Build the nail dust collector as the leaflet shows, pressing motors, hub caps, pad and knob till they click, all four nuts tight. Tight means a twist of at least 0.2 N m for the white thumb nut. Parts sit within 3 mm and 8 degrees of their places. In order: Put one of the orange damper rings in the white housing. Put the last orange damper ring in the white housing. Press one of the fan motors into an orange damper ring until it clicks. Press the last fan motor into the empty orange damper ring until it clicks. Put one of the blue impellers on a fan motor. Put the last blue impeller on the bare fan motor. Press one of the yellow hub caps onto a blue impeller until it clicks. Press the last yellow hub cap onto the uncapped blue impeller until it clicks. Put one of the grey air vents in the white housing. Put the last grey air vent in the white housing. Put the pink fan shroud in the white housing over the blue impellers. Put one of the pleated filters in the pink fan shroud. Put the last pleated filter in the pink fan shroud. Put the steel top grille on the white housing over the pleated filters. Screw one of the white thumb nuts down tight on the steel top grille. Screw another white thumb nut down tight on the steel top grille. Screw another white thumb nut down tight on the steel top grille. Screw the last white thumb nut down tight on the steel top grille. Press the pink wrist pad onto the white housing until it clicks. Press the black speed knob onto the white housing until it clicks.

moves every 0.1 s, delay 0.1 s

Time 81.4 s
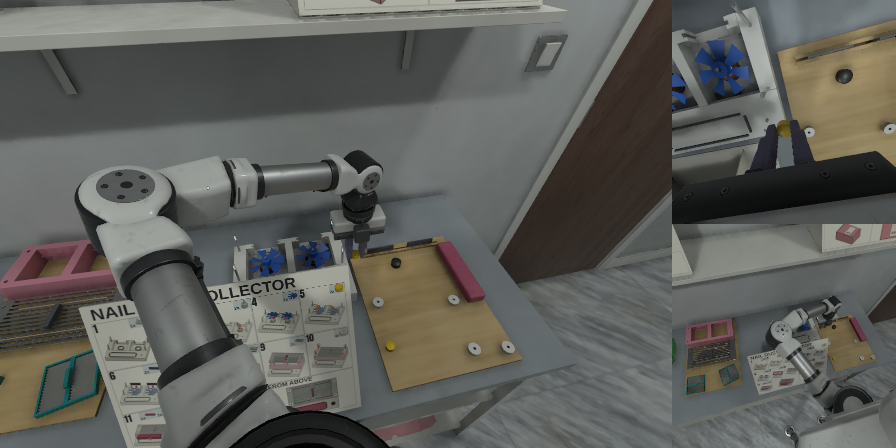C543 R507634370500600499598500521019e438555315

R455510530501499500500
R459519528
R464525524
R476525515
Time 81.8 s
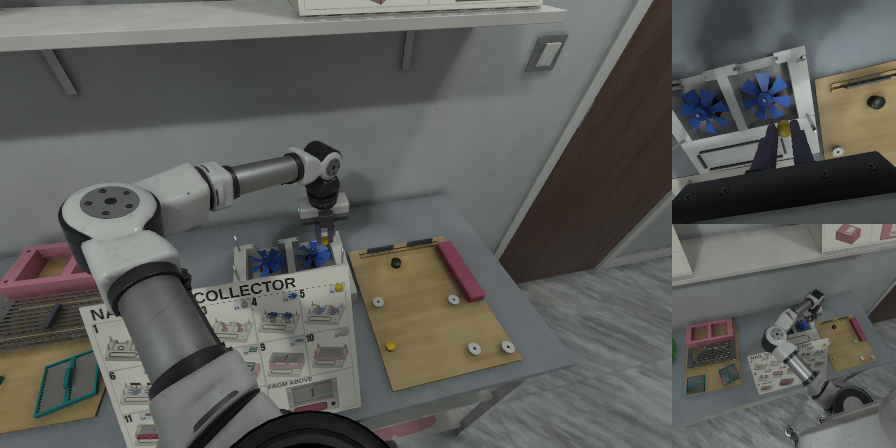C543 R486639383500600500598500522019e433562313

R489520507
R497512503
R499506501
hold
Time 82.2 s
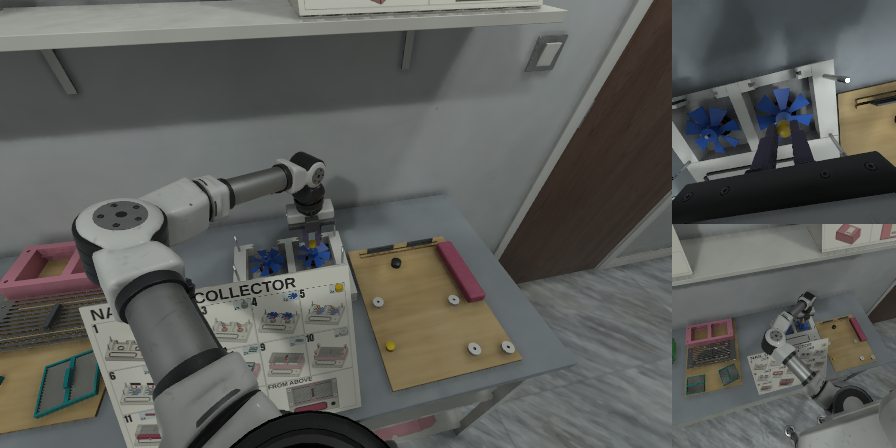C543 R481646386500600500598500522019e433565313

hold
hold
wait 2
R500505500
R501509500
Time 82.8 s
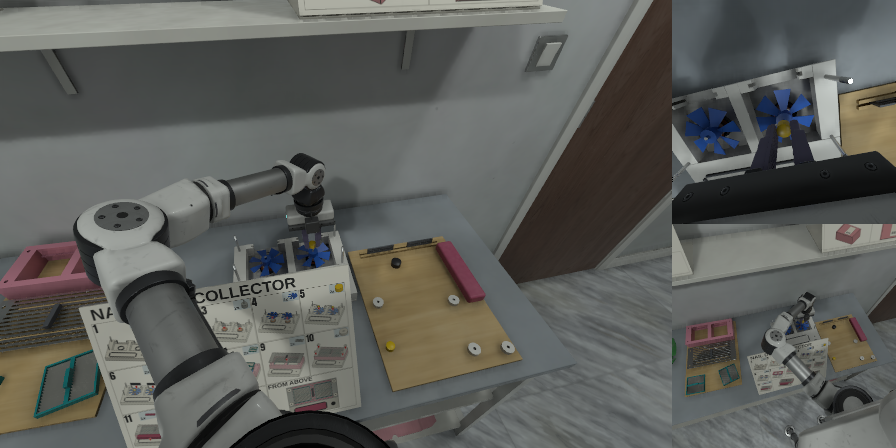C543 R481647386500600500598500522019e433566313

R501509500
R501506500
R500504500
R500504500
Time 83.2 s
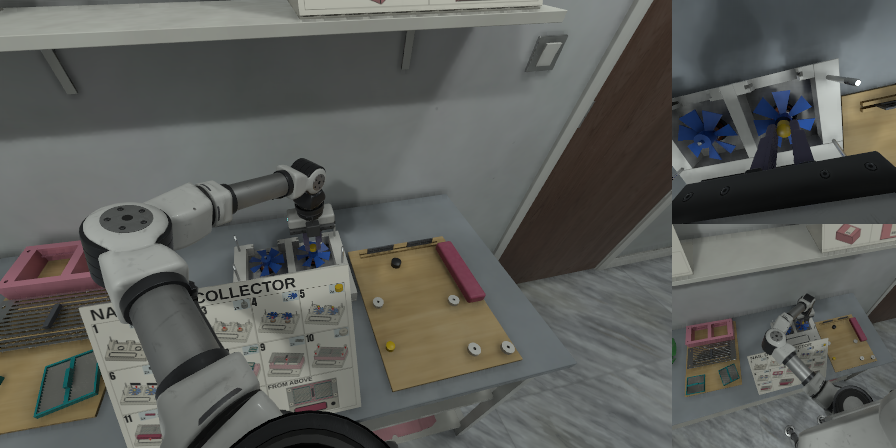C543 R482650386500600500598500522019e433567314

hold
hold
R499503500
R498501501
hold
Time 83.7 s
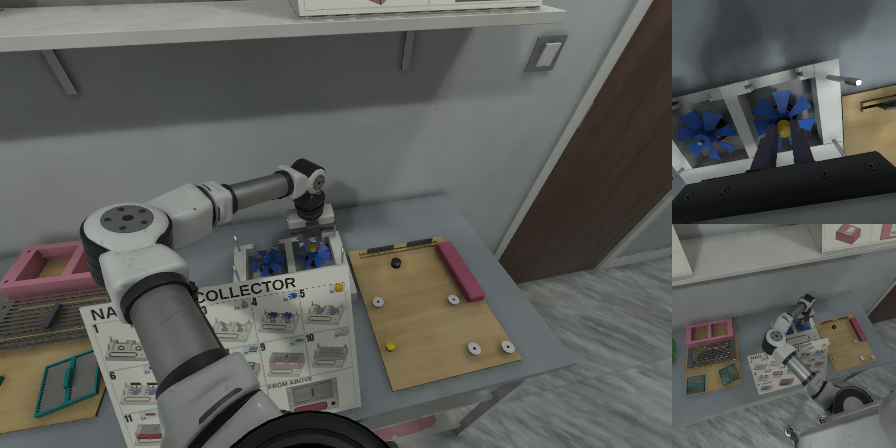C543 R481650386500600500598500522019e433567314

R499499500
hold
R500499499
hold
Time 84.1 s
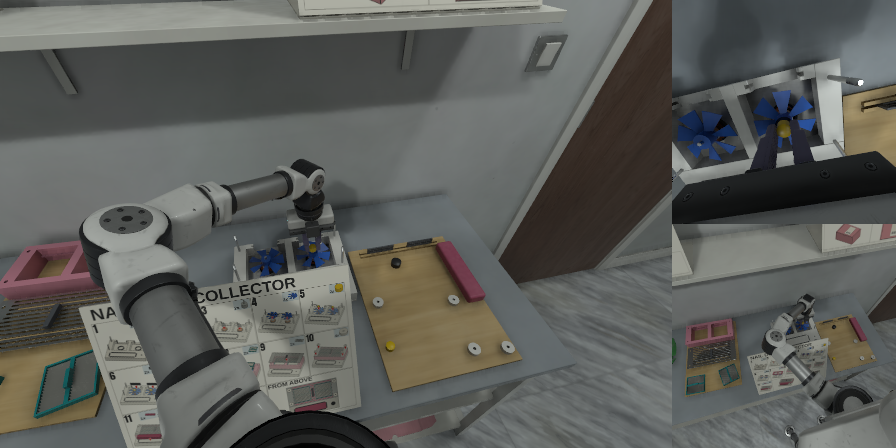C543 R481650386500600500598500522019e433567313

R501500500
hold
R501500501
R500500501
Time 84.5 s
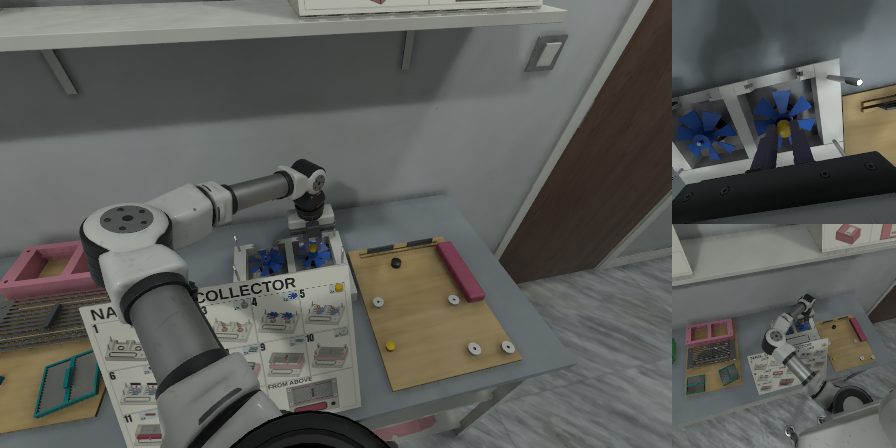C543 R481650386500600500598500522019e433567314

R499500501
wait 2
R499501500
R500502500
hold
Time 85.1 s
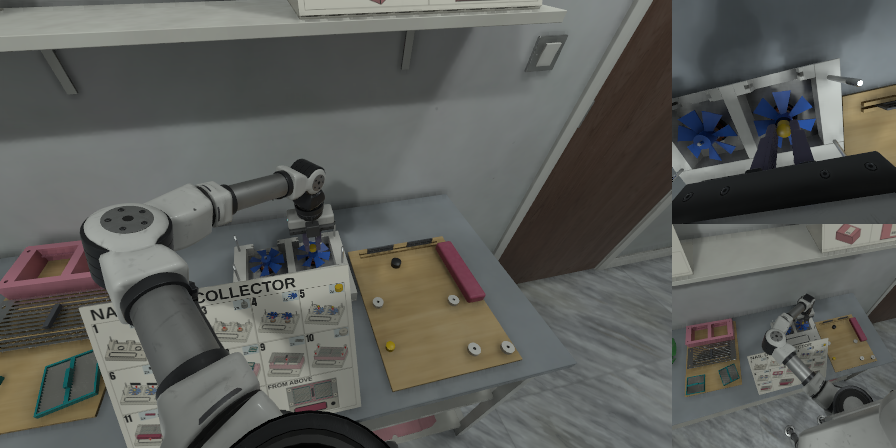C543 R481650386500600500598500522019e433567314

hold
R500501500
hold
hold
hold
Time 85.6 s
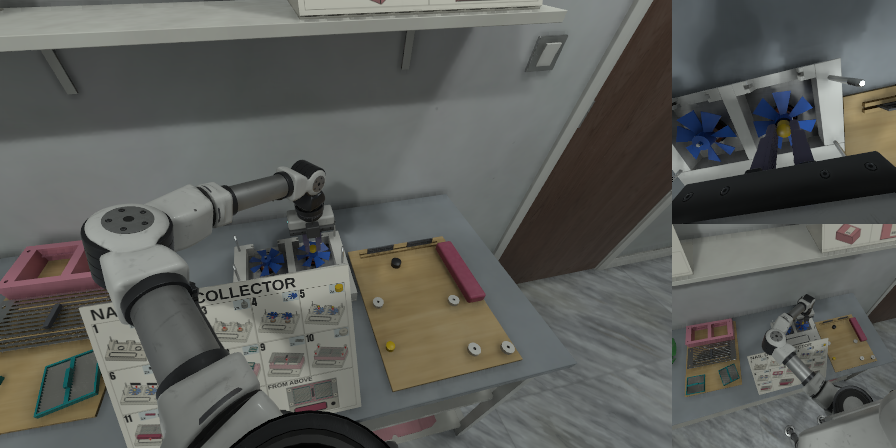C543 R481651386500600500598500522019e433568314

R500503500
R500506500
R500508500
R500511500
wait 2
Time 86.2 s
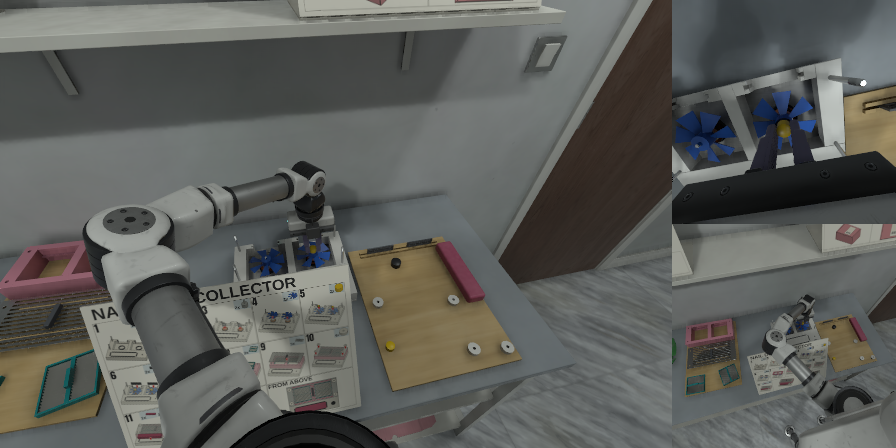C543 R481651387500600500598500522019e433568314

R500505500
R500500500
R500499500
R500498500
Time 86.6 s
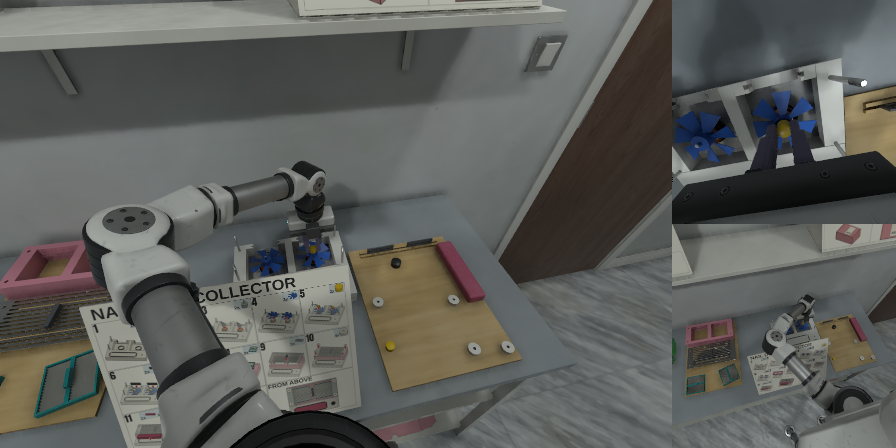C543 R481651386499600500598501522019e433568314

hold
hold
R500499500
R500500500500500499511
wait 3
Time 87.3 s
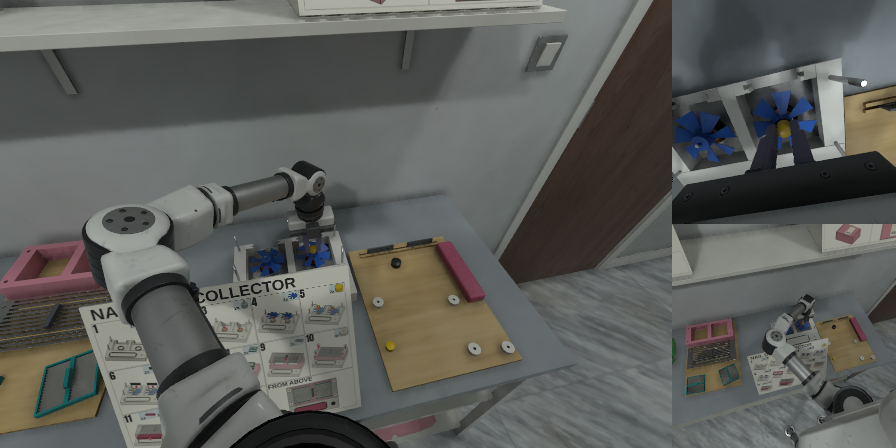C543 R481651386500600500598500522020e433568314

hold
hold
hold
hold
R500491500
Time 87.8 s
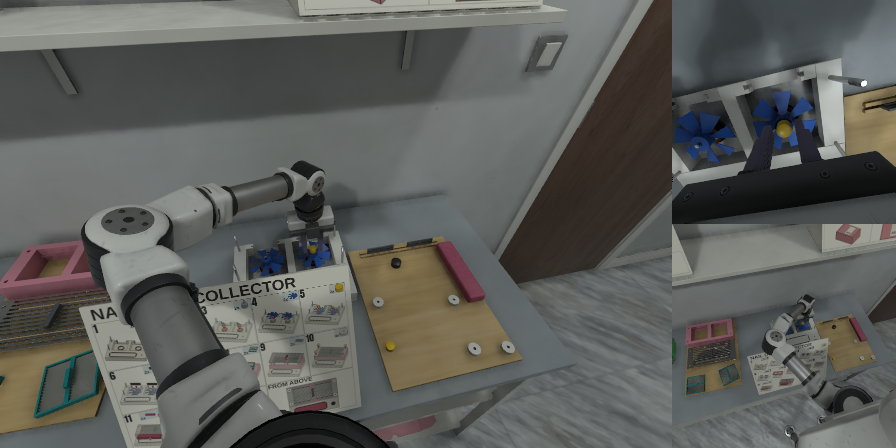C543 R481651386500600500598500522030e433568314

R502481499
R509470495
R518467488500500500503
R528471481
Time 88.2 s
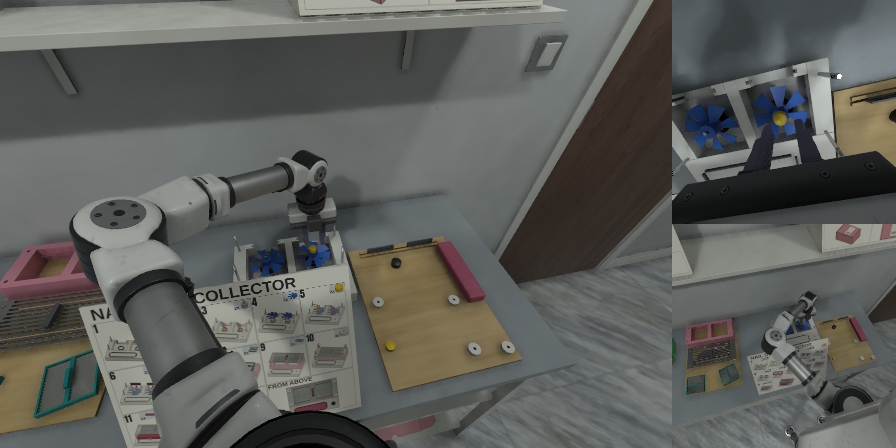C543 R485641384500600500597500522030e433562312

R537479475
R543490472
R543498471
R542506470
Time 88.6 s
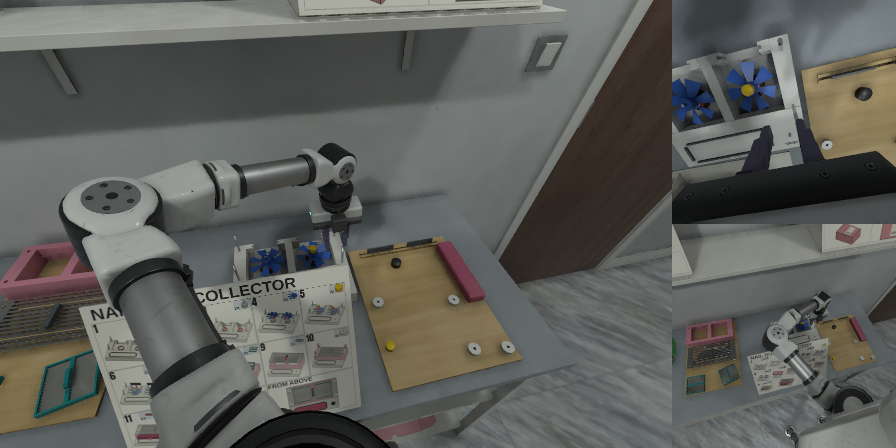C543 R501635373500600501598500522033e436557314

R541510469
R538512466
R534512462
R528512458
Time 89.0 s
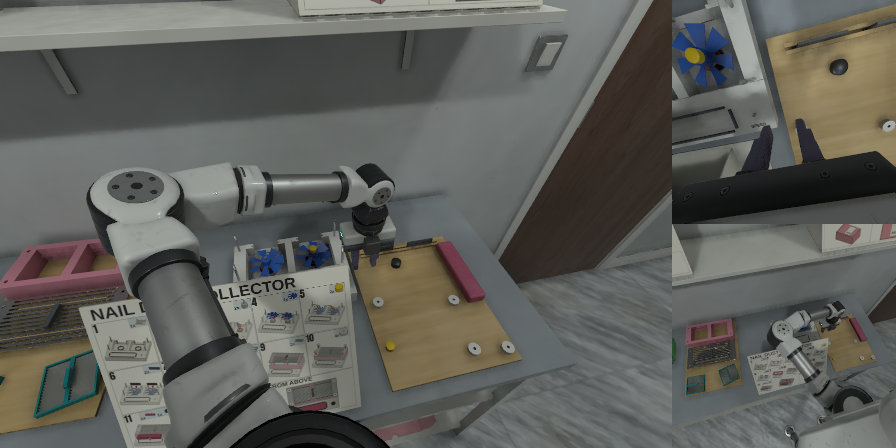C543 R516639361500600501598500522033e440557317

R522512454
R516512451
R512512450
R509512452
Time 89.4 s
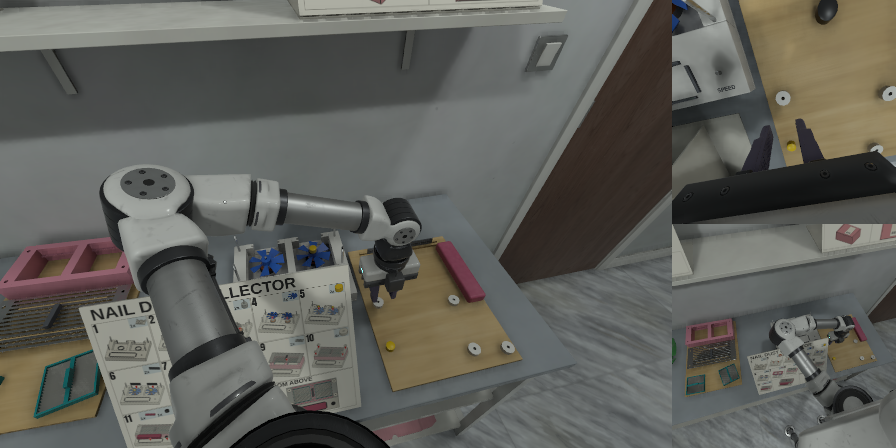C543 R525645339500600501598500522033e442557319

R508511456
R505508465
R503505476
R502503488
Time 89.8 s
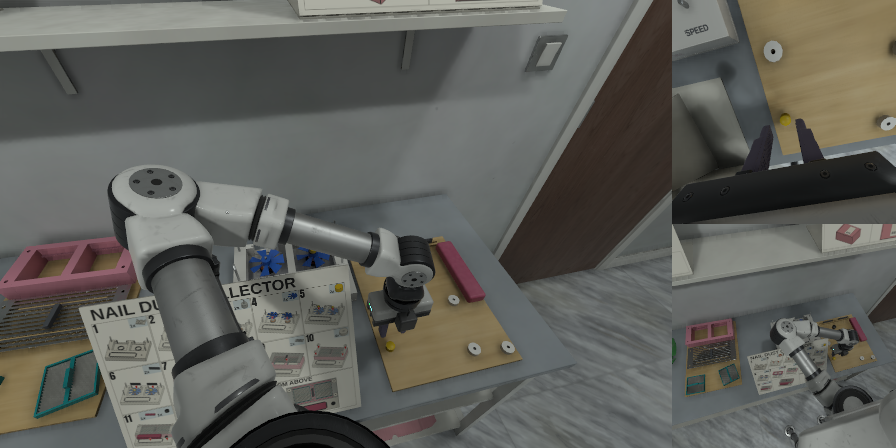C543 R528648325500600501598500522033e443558320

hold
hold
R500500500
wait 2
R500504500502500501500
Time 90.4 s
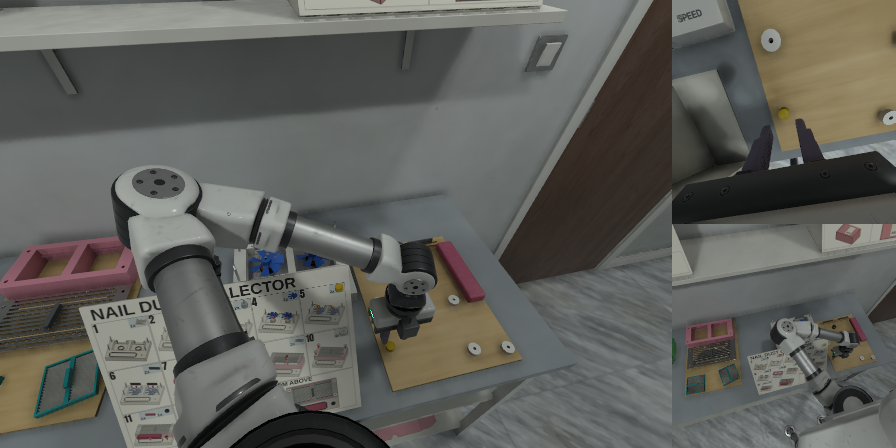C543 R528649324500600500598500522033e443558320

R500509501505500502500
R501514501508500502500
R501516502509500502500
R500517501508500501500
